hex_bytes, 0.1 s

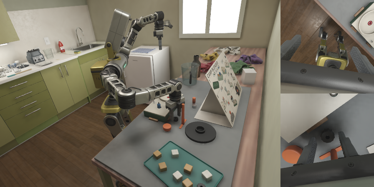R 145 603 793, 0 100 0, 83 0 56, 49. L 122 278 1248, 0 100 0, -10 0 -99, 110. Base. Camera 1589, -5 47 88, 99 12 0

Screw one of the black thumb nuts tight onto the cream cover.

8048048398008008008DA800800800800800800000800800800
